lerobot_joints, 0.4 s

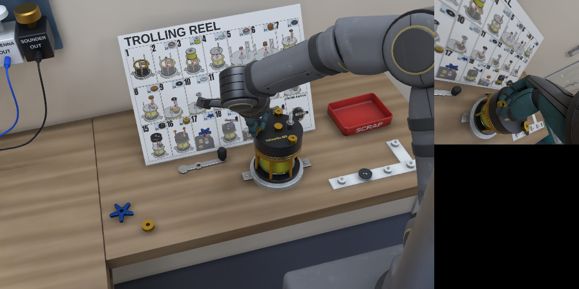R joints 7 29 43 108 -69 60 113, 490 137 965, 0 0 -100, 78 -63 0, 11, tips 13 27 104, 20 50 105, 5 50 105. Torso joints 578. Base. Camera -220 350 1658, 70 -13 -70, -23 -97 -6
{"j1.pos": 7.1, "j2.pos": 29.3, "j3.pos": 43.3, "j4.pos": 107.6, "j5.pos": -69.0, "j6.pos": 59.7, "j7.pos": 112.5, "grip.pos": 13, "thumb_x.pos": 12.5, "thumb_y.pos": 26.9, "thumb_z.pos": 104.5, "index_x.pos": 19.8, "index_y.pos": 49.8, "index_z.pos": 104.8, "middle_x.pos": 5.3, "middle_y.pos": 50.4, "middle_z.pos": 104.7, "t1.pos": 578.3, "forward.pos": 0.0, "left.pos": 0.0, "turn_left.pos": 0.0}

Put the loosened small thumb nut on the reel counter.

{"j1.pos": 35.0, "j2.pos": 23.7, "j3.pos": 57.0, "j4.pos": 119.6, "j5.pos": -66.9, "j6.pos": 20.3, "j7.pos": 57.5, "grip.pos": 0, "thumb_x.pos": 13.4, "thumb_y.pos": 41.7, "thumb_z.pos": 99.7, "index_x.pos": 18.6, "index_y.pos": 44.0, "index_z.pos": 102.7, "middle_x.pos": 5.1, "middle_y.pos": 44.7, "middle_z.pos": 101.9, "t1.pos": 577.8, "forward.pos": 0.1, "left.pos": -0.1, "turn_left.pos": 0.0}
